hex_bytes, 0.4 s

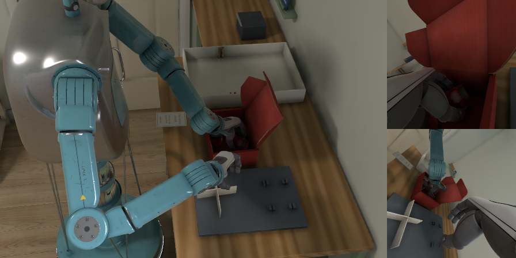R 117 1056 798, 36 93 11, 38 -25 89, 40, tips 15 19 124, 21 74 126, 4 74 125. L 173 1223 1081, 34 94 -11, -50 8 -86, 46, tips 15 -12 124, 21 -73 125, 4 -74 125. Base. Camera 2049, 1 73 68, 100 -1 0

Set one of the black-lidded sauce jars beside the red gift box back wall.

80580C8018008008006297FF7807F77FF88C8007FF88C80182B8027A3800800800ABE800800800800800800800800800800800800
